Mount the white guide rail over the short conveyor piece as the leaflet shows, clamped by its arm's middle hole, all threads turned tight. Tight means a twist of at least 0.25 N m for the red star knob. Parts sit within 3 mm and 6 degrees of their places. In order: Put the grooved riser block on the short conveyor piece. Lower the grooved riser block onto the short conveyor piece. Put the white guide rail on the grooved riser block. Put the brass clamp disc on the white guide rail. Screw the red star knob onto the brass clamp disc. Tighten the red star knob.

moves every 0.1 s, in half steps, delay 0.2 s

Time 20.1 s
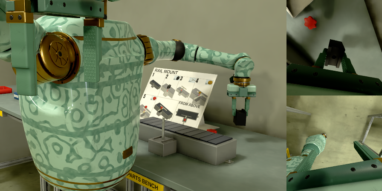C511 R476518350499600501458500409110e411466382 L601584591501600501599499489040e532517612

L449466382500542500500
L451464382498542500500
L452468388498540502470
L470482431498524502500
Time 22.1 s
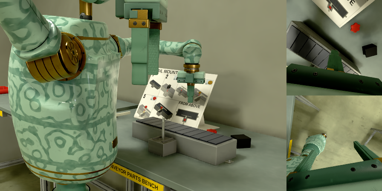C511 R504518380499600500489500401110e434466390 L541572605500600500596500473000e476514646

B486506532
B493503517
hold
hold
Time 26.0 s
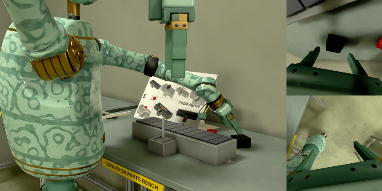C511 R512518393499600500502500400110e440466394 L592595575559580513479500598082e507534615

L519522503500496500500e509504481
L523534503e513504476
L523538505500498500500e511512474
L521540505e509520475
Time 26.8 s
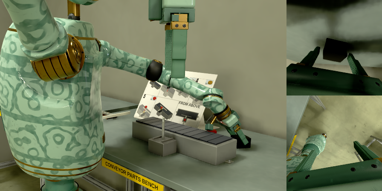C511 R512518393499600500502500400110e440467394 L599607577558580514477500597082e510539608

L500504500500500500460
L498500500500500500490
L498496500500500500490
L500482500500500500490
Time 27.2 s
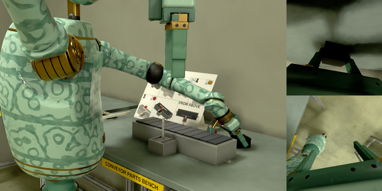C511 R512518393499600500502500400110e440467394 L601610577558580514477500597058e511541605

L498462500
L490438499503502506500
L478420499510506513500
L457416498518512526500
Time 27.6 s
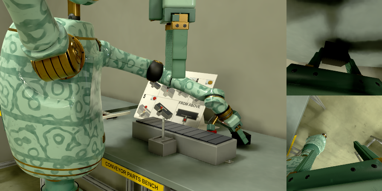C511 R512518393499600500502500400110e440467394 L600603577557581514478499597058e511537608

L439422494524516539500
L423432495527520551500
L410444492529526561500
L404460493527528565500
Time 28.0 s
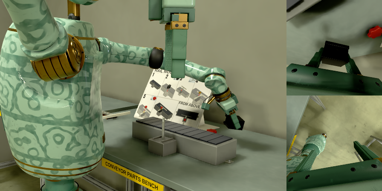C511 R512518393499600500502500400110e440467394 L588587577538590523492478597058e513521609

L404474493526528567500
L402486496524528569500
L404492495520528570500
L404496493516526570500
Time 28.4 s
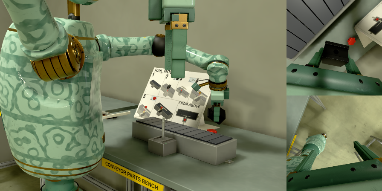C511 R512518393499600500502500400110e440467394 L570581576504593536522464591058e515512604

L404500493512524571500
L404506493508524572500
L406510495504522570500
L423516495502516560500
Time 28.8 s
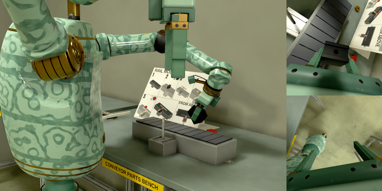C511 R512518393499600500502500400110e440467394 L547582575462578550558478578058e519508591

L441524496500510546500
L467526497500506526500
L486522498
L496512501500500502500
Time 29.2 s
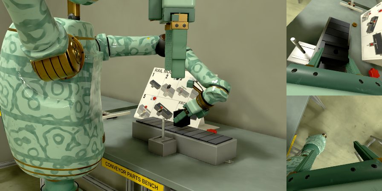C511 R512518393499600500502500400110e440467394 L535586575443561555569499572058e520513584

hold
hold
hold
L500502500498500500524
hold
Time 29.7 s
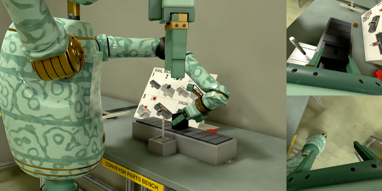C511 R512518393499600500502500400110e440467394 L534588575442560555569500572058e521514584

hold
L498500502500500500500
L504492497
L510480488
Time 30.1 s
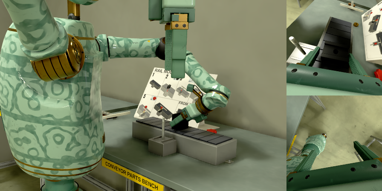C511 R512518393499600500502500400110e440467394 L534588575442560555569500572082e521514584

L520466481
L525454474498502500500
L523456477480514501500
L512466488454532502500
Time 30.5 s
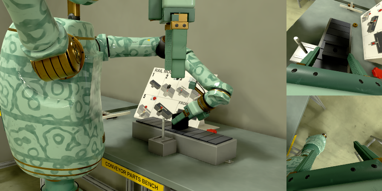C511 R512518393499600500502500400110e440467394 L537584573442560555569500572082e521512580

L500480502438548505500
L493490509434558501500
L493496509435562497500
L491498507439566494500
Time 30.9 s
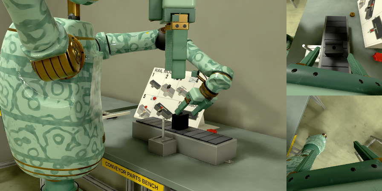C511 R512518393499600500502501400110e440467394 L540577570454577545585524546082e518502594

L491498509444570492500e456504601
L491498511448572487500e447508600
L491498511453574482500
L491496509458574478500
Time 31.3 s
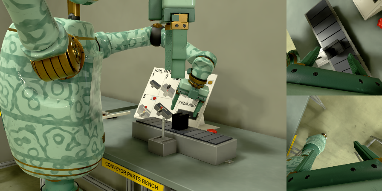C511 R512518393499600501502501400110e440467394 L538577571476594524595528486082e508502616

L493494507469562478500
L493496505480544485500
L496498503489524491500
hold
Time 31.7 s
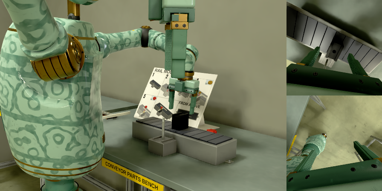C511 R512518393499600501502501400110e440467394 L536576573498600503577504436082e497503630

hold
L500500500500500500500
hold
hold
